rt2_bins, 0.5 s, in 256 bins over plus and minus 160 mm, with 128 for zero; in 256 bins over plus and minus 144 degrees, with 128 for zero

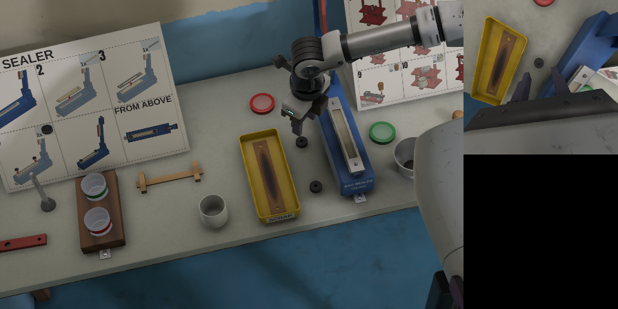R 705 238 84, 11 5 -99, 66 -75 4, 41. Camera -313 453 1384, 60 -3 -80, -19 -98 -10

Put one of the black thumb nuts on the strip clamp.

0 131 132 106 126 132 136 160
